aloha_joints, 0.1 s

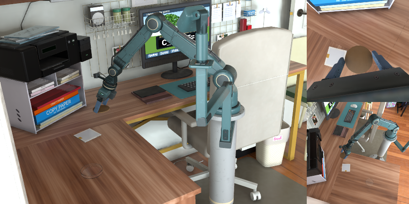R joints 6 49 93 -1 10 -1, 607 -61 104, 45 -4 -89, -8 -100 0, 83. Camera -127 1461 851, 26 -88 -41, -96 -27 -5
[0.105, 0.857, 1.628, -0.010, 0.183, -0.025, 0.75]

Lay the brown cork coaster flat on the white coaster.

[0.016, 0.893, 1.564, -0.019, 0.219, -0.030, 0.72]
